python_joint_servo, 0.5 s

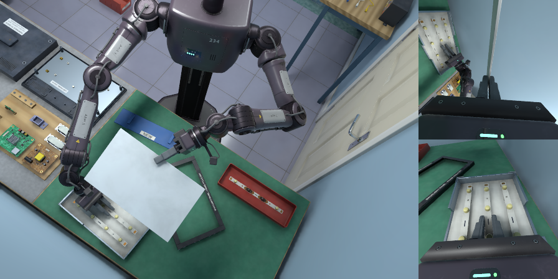R joints 73 27 -107 27 -19 52 -119, 731 -226 22, 36 70 -61, 89 -46 0, 15. L joints 75 31 -53 100 -49 -17 6, 616 -65 385, 57 -74 -35, 34 -17 92, 3. Torso joints 754. Base. Camera 953 -16 1331, -42 9 -90, -15 97 17
right.servo_j([1.280, 0.467, -1.871, 0.475, -0.332, 0.911, -2.078])
right.gripper.move(0.015)
left.servo_j([1.301, 0.539, -0.919, 1.739, -0.863, -0.288, 0.112])
left.gripper.move(0.003)
torso.move(0.754)
base.move(0.000, 0.000, 0.000)

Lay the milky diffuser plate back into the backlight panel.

right.servo_j([1.285, 0.463, -1.877, 0.469, -0.335, 0.916, -2.076])
right.gripper.move(0.036)
left.servo_j([1.297, 0.540, -0.919, 1.741, -0.856, -0.289, 0.106])
left.gripper.move(0.000)
base.move(0.000, 0.000, -0.001)
